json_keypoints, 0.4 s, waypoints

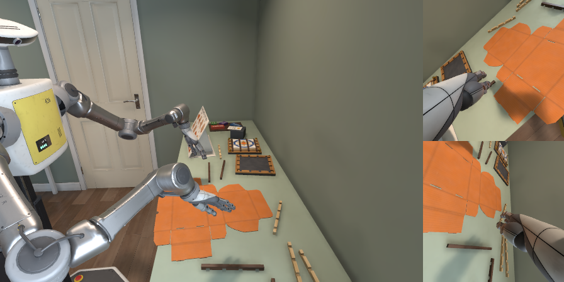R 687 -229 962, 22 -40 -89, 63 76 -18, 37, tips 30 105 101, 29 155 104, 5 162 115, -19 156 105. L 592 348 964, -42 7 -90, -89 16 43, 39, tips 30 -105 101, 29 -154 104, 5 -165 110, -19 -157 105. Base. Camera 651 -824 1524, 7 92 -39, 100 -9 -2
{"right": {"points": [660.5, -181.4, 1068.5, 669.0, -251.0, 967.0, 705.0, -207.5, 956.5], "thumb": [30.5, 104.8, 101.0], "index": [29.0, 154.8, 104.1], "middle": [4.8, 162.1, 114.8], "ring": [-19.0, 156.2, 105.0]}, "left": {"points": [641.9, 338.7, 1072.1, 565.3, 352.3, 976.1, 618.0, 342.9, 951.0], "thumb": [30.4, -104.5, 101.2], "index": [28.6, -154.5, 104.4], "middle": [4.8, -165.2, 109.9], "ring": [-19.0, -156.9, 105.1]}, "base": [0.0, 0.0, 0.000]}

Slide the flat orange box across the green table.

{"right": {"points": [661.5, -175.8, 1069.1, 609.3, -222.5, 967.5, 651.1, -189.6, 946.9], "thumb": [30.8, 104.3, 101.6], "index": [28.5, 155.7, 103.8], "middle": [4.8, 165.5, 110.3], "ring": [-19.5, 156.8, 104.8]}, "left": {"points": [641.8, 338.7, 1071.7, 565.0, 352.2, 975.8, 617.8, 342.9, 950.5], "thumb": [30.9, -104.7, 101.5], "index": [28.6, -154.6, 104.3], "middle": [4.8, -165.3, 109.8], "ring": [-19.0, -156.9, 105.2]}, "base": [0.1, 0.1, 0.000]}
